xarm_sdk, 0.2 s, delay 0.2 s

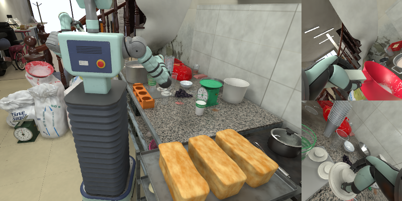R 448 -426 196, 0 1 -100, 62 -78 0, 36, tips 13 14 104, 17 63 105, 3 63 105. L 540 306 549, 47 -19 -86, -88 -6 -47, 27, tips 13 -18 105, 18 -57 105, 4 -58 105. Base. Camera -989 -380 731, 88 5 -47, 7 -100 3
right.set_servo_cartesian([448.1, -426.4, 195.7, -179.8, -0.4, 38.6])
right.set_gripper_position(379)
right.move_thumb(13.2, 14.5, 104.2)
right.move_index(17.1, 63.4, 105.1)
right.move_middle(3.1, 62.6, 104.8)
left.set_servo_cartesian([539.9, 306.0, 549.4, -151.3, -11.5, -92.0])
left.set_gripper_position(281)
left.move_thumb(13.0, -18.2, 104.9)
left.move_index(17.8, -57.0, 105.4)
left.move_middle(3.6, -57.8, 105.4)
base.move(0.0, 0.0, 0.0)

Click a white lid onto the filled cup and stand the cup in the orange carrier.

right.set_servo_cartesian([400.2, -522.9, 215.4, -180.1, -0.1, 25.8])
right.set_gripper_position(217)
right.move_thumb(14.2, 35.2, 99.9)
right.move_index(17.2, 49.9, 102.6)
right.move_middle(4.0, 53.4, 103.0)
left.set_servo_cartesian([539.5, 305.7, 549.6, -151.2, -11.6, -92.0])
left.set_gripper_position(123)
left.move_thumb(15.3, -37.2, 99.9)
left.move_index(16.8, -43.4, 101.5)
left.move_middle(3.2, -52.7, 103.1)
